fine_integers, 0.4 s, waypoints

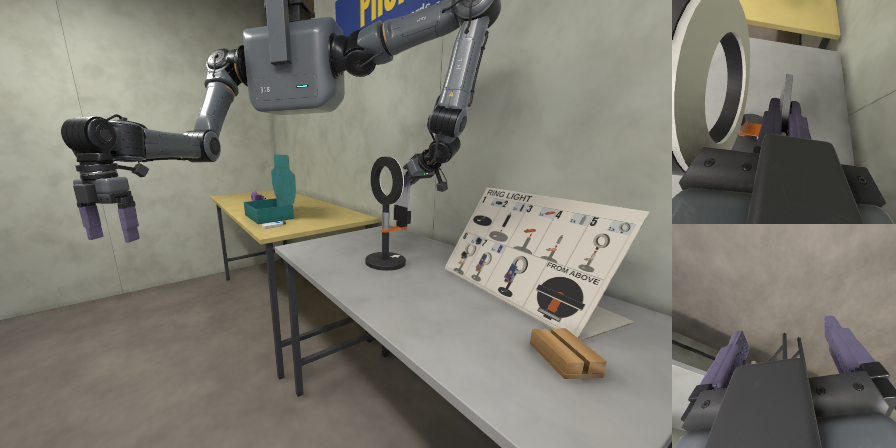R 610 -198 242, 0 0 -100, 0 -100 0, 94. L 24 392 280, -61 -55 -57, -67 75 0, 12. Base. Camera 1092 451 417, -93 -27 -25, -27 96 -3
61010,-19776,24214,-31411,1,3,9400,2361,39184,27973,7856,-20652,4142,1158,0,0,0

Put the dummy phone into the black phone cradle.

61020,-19811,24220,-31416,2,-1,9400,2358,39177,27977,7870,-20676,4125,2958,-3,31,-2
